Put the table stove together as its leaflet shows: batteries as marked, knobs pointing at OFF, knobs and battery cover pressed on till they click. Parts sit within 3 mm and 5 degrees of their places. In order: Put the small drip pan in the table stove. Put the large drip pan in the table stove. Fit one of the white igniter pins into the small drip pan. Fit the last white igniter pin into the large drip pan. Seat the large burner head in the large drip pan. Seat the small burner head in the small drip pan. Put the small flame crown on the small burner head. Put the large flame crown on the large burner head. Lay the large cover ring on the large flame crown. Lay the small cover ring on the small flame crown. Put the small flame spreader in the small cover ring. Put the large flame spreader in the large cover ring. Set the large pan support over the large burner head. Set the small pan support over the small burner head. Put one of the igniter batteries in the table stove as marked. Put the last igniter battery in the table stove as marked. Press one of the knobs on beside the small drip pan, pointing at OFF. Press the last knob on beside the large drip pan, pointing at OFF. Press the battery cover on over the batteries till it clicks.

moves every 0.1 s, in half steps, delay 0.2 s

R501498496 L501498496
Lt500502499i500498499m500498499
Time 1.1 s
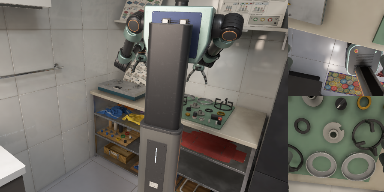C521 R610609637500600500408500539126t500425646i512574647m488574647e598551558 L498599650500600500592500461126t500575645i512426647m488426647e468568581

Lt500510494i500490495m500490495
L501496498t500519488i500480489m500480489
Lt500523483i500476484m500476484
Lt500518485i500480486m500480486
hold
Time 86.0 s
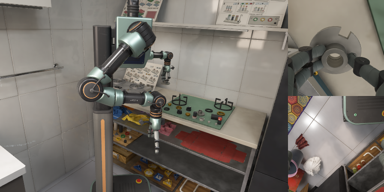C521 R519647471500600500486500599126t500425646i512574647m488574647e447570444 L557629706500600500544500410030t500523645i512477646m488477647e492563660

B473531579
B475529573
B477527567
B480524559
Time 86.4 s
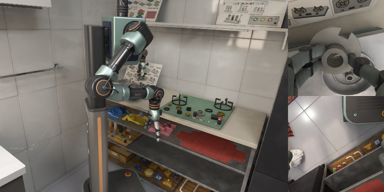C521 R518647498500600500460500592126t500425646i512574647m488574647e455570451 L493630735500600499566500425030t500523645i512477646m488477647e448563673

B484520550
B488516539
B492511527
B495506515
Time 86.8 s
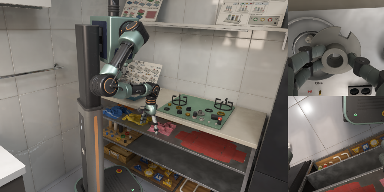C521 R514647514500600500446500584126t500425646i512574647m488574647e459570458 L451629743500600500577500437030t500523645i512477646m488477647e414563675

hold
hold
hold
hold
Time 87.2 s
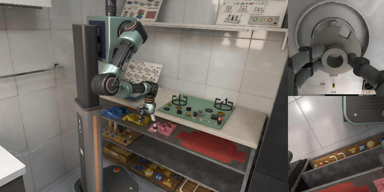C521 R512647517500600500443500582126t500425646i512574647m488574647e461570460 L441629744500600500580500440030t500523645i512477646m488477647e403563674

hold
hold
hold
hold
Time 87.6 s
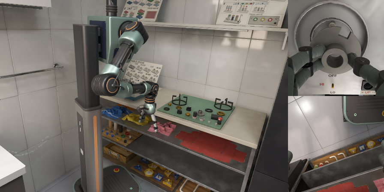C521 R513647517500600500443500582126t500425646i512574647m488574647e460570460 L441629744500600500580500440030t500523645i512477646m488477647e404563675

hold
L500496497500488500500
L498496499500474500500
L497498500500458500500
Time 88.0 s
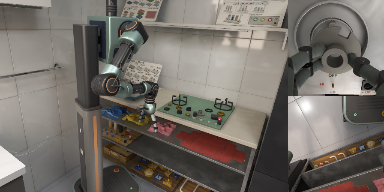C521 R513647517500600500443500582126t500425646i512574647m488574647e460570460 L442629744500600500580500440030t500523645i512477646m488477647e404563675

L498500503502448501500
L499506502503456500500
L500510500501470498500
L498508499500484500500
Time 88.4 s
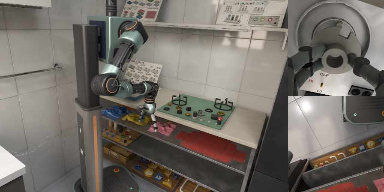C521 R513647517500600500443500582126t500425646i512574647m488574647e460570460 L441630745500600500594500467030t500523645i512477646m488477647e405563675

hold
L500496497
hold
hold
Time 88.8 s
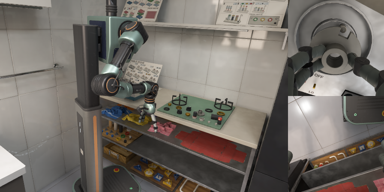C521 R513647517500600500443500582126t500425646i512574647m488574647e460570460 L441632745500600500597500477030t500523645i512477646m488477647e406563675

L498498499
L498502499
hold
hold
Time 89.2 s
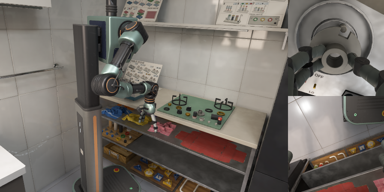C521 R513647517500600500443500582126t500425646i512574647m488574647e460570460 L441632745500600500597500477030t500523645i512477646m488477647e405563674

L500496497
hold
hold
hold
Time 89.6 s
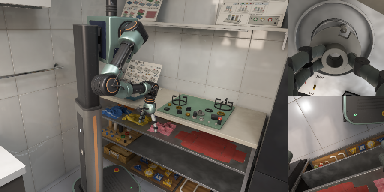C521 R513647517500600500443500582126t500425646i512574647m488574647e460570460 L441633745500600500597500477030t500523645i512477646m488477647e406564674

hold
hold
hold
hold
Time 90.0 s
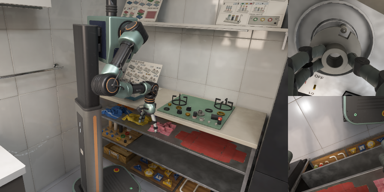C521 R513647517500600500443500582126t500425646i512574647m488574647e460570460 L441633745500600500597500477030t500523645i512477646m488477647e406564674

L500500497
L500502497
L500506497
L500506497
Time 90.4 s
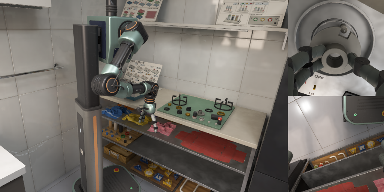C521 R513647517500600500443500582126t500425646i512574647m488574647e460570460 L441633745500600500597500477030t500523645i512477646m488477647e406564674

L500506497
L500504497
L500506497
L500508497
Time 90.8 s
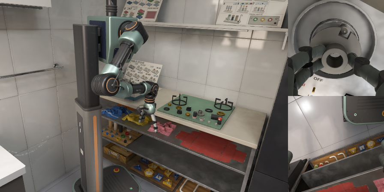C521 R513647517500600500443500582126t500425646i512574647m488574647e460570460 L441635745500600500597500476030t500523645i512477646m488477647e407564674

L500506497
L500506497
L500506497
L500506497
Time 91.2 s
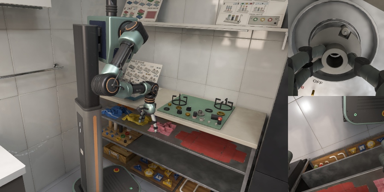C521 R513647517500600500443500582126t500425646i512574647m488574647e460570460 L441637745500600500597500477030t500523645i512477646m488477647e408565674

L500506497
L500506497
L500506497
L500504497
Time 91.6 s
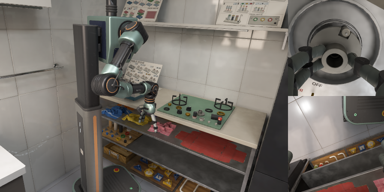C521 R513647517500600500443500582126t500425646i512574647m488574647e460570460 L441640745500600500597500476030t500523645i512477646m488477647e409566674

hold
hold
Lt500492498i500507499m500507498
L500498497t500497499i500502499m500502499
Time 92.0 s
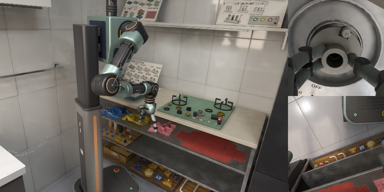C521 R513647517500600500443500582126t500425646i512574647m488574647e460570460 L441641745500600500597500476030t500523645i512477646m488477647e410566674

Lt500501500i500499500m500499500
Lt500502500i500498500m500498500
Lt500503500i500497500m500497500
Lt500504500i500496500m500496500
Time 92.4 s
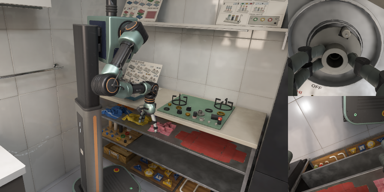C521 R513647517500600500443500582126t500425646i512574647m488574647e460570460 L441641745500600500597500477032t500525646i512476647m488476647e410566674

Lt500512500i500487500m500488500
Li500490500m500490500
Lt500508500
hold
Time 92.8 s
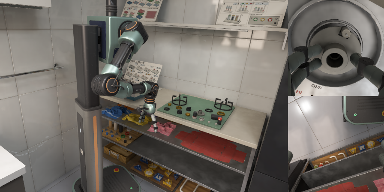C521 R513647517500600500443500582126t500425646i512574647m488574647e460570460 L441641745500600500597500477047t500532646i512468647m488469647e410566674

L500496497
L500488497
L500478497
L498466499
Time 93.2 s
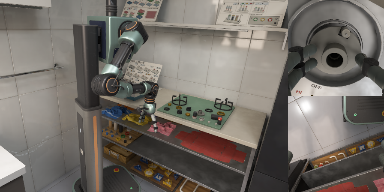C521 R513647517500600500443500582126t500425646i512574647m488574647e460570460 L441641745500600500597500476056t500537646i512464647m488464647e410566674

L498458499
L500460497
L500470497
L500484497
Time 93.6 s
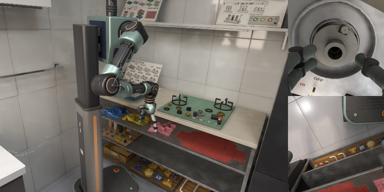C521 R513647517500600500443500582126t500425646i512574647m488574647e460570460 L441634745500600500597500477056t500537646i512464647m488464647e407564674

L501492498
hold
hold
hold
